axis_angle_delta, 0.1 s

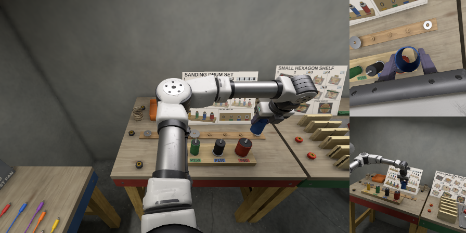R 719 -357 199, 39 0 -92, 0 -100 0, 46. Base. Head 0 41. Camera 254 0 634, 75 0 -66, 0 -100 0

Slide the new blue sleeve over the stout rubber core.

position: -1.2 5.7 0.8; rotation: 0.42 0.86 0.29 0.4; gripper: 4.4
base: 0.0 0.0 0.0
head: -0.1 0.0
